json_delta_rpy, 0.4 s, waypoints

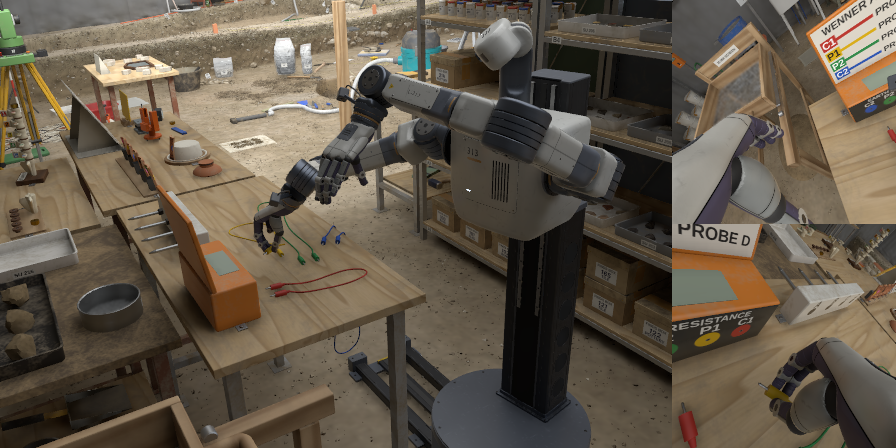R 507 -391 872, 7 2 -100, 36 -93 1, 8, tips 15 36 124, 23 59 124, 6 58 125, -10 43 56, -22 42 51. L 492 -95 1108, 0 0 -100, -100 0 0, 96, tips 15 12 123, 21 -106 124, 4 -106 125, -13 -107 122, -28 -104 102. Base. Camera 1257 888 1600, -55 -73 -42, -78 63 -7

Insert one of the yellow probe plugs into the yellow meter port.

{"right": {"position": {"x": 10.6, "y": 31.2, "z": -16.7}, "rotation": {"roll": 0.2, "pitch": 0.2, "yaw": -28.6}, "grip": 0.00, "thumb": {"thumb_x": 2.0, "thumb_y": 26.0, "thumb_z": -11.0}, "index": {"index_x": -1.8, "index_y": -13.0, "index_z": -5.5}, "middle": {"middle_x": -0.7, "middle_y": -12.7, "middle_z": -6.0}, "ring": {"ring_x": -0.3, "ring_y": -0.6, "ring_z": 0.1}, "little": {"little_x": 0.4, "little_y": 0.0, "little_z": 0.2}}, "left": {"position": {"x": -0.4, "y": -0.1, "z": 0.0}}, "base": {"forward": 0.0, "left": 0.2, "turn_left": 0.0}}
